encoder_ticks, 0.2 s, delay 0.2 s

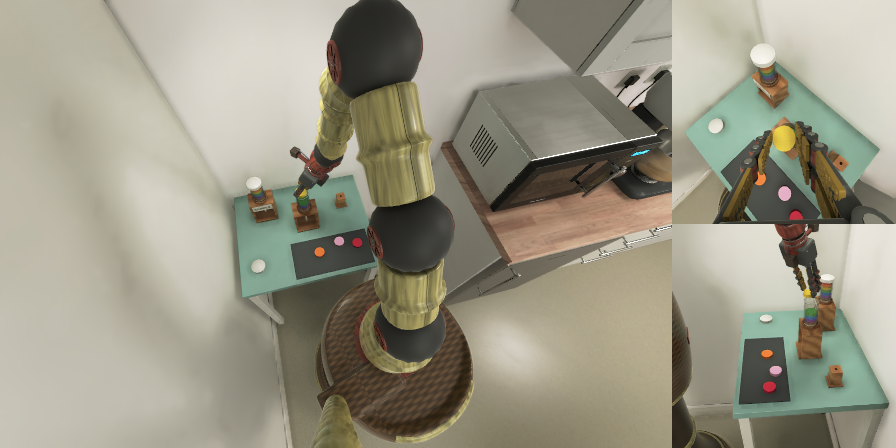R joints 10 27 12 119 82 17 60, 602 -18 270, 37 23 -90, 52 -85 0, 37. Torso joints 410. Camera 36 158 1083, 41 -23 -88, -49 -87 0
2161,2353,2186,3398,2987,2242,2727,37,410

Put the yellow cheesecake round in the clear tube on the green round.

2165,2363,2199,3377,3008,2238,2705,35,410
